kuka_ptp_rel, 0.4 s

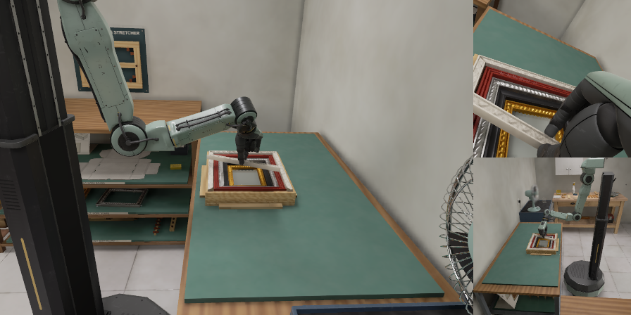R joints -21 7 100 35 -85 -50, 469 293 118, -7 7 -99, 24 97 6, 3, tips 20 41 148, 22 72 150, 8 54 76, -14 52 67. Torso joints 800. Base. Camera 570 -830 614, -10 91 -40, 99 13 4

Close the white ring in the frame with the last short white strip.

PTP_REL {A1 13.45, A2 6.12, A3 -9.11, A4 6.51, A5 -14.90, A6 -23.42}
GRIP(0.0)
